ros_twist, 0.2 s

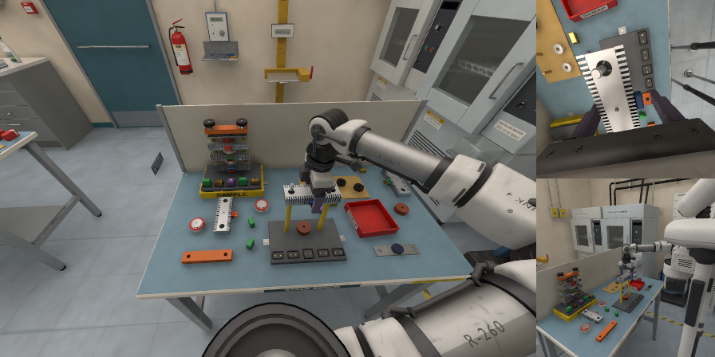R 638 -83 213, 0 0 -100, -99 -15 0, 81. Base. Camera 253 8 644, 72 7 -69, 9 -100 0

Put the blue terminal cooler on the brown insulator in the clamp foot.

twist: {linear: {x: 0.003, y: 0.001, z: -0.038}, angular: {x: 0.00, y: 0.00, z: 0.00}}
gripper: {position: 0.068}
cmd_vel: {linear: {x: 0.000, y: 0.000}, angular: {z: 0.00}}
